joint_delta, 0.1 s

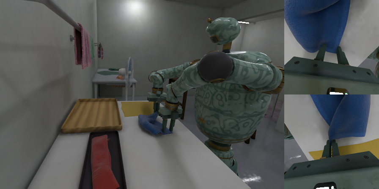R joints 77 38 -78 122 112 -114 30, 397 -121 43, 1 7 -100, 100 -3 0, 4. L joints 110 17 -120 117 104 -72 40, 388 50 16, 6 -2 -100, -98 -20 -5, 34. Torso joints 297. Base. Camera 692 702 386, -23 -94 -26, -97 22 6

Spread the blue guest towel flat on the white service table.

R500500500499501500499501 L497499499497497501499497 B500500500
